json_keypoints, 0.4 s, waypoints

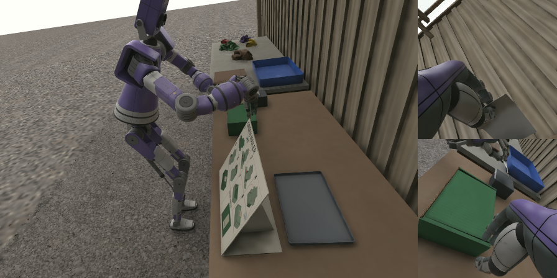R 534 -160 922, 0 0 -100, 19 98 0, 29, tips 15 25 124, 21 69 126, 4 69 125, -13 70 121. L 550 226 939, 94 2 -35, -35 -1 -94, 0, tips 15 -42 123, 22 -53 125, 4 -53 124, -12 -47 121. Base. Camera 453 -1324 1532, -11 84 -53, 99 4 -13
{"right": {"points": [534.5, -160.3, 1042.2, 529.7, -184.6, 922.2, 539.0, -136.0, 922.2], "thumb": [15.4, 24.9, 124.1], "index": [20.8, 69.4, 125.5], "middle": [3.7, 69.4, 125.1], "ring": [-12.6, 70.2, 121.3]}, "left": {"points": [437.7, 222.7, 981.3, 546.6, 225.4, 929.9, 553.6, 225.6, 948.6], "thumb": [15.4, -42.0, 122.9], "index": [21.7, -52.5, 124.8], "middle": [3.7, -53.1, 124.3], "ring": [-12.0, -47.1, 120.7]}, "base": [0.0, 0.0, 0.000]}

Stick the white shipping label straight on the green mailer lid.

{"right": {"points": [534.6, -160.1, 1042.5, 529.7, -184.7, 922.5, 539.1, -135.6, 922.5], "thumb": [15.5, 24.6, 124.2], "index": [20.8, 69.6, 125.6], "middle": [3.7, 69.2, 125.0], "ring": [-12.6, 70.2, 121.4]}, "left": {"points": [396.8, 133.1, 983.6, 507.1, 136.0, 935.3, 513.6, 135.6, 954.2], "thumb": [16.3, -53.6, 118.3], "index": [20.2, -45.2, 121.7], "middle": [4.0, -49.6, 122.6], "ring": [-11.8, -47.6, 120.6]}, "base": [-0.1, 0.1, 0.000]}
